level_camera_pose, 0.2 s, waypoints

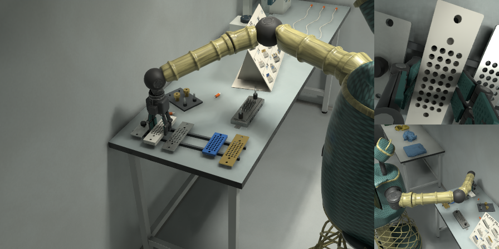R -172 1102 1524, 0 100 0, 90 0 -43, 56. Base. Camera 1140, -3 58 81, 100 5 0
R457775631500600500590500457056 B500500500

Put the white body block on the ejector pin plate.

R462759633500600500590500457047
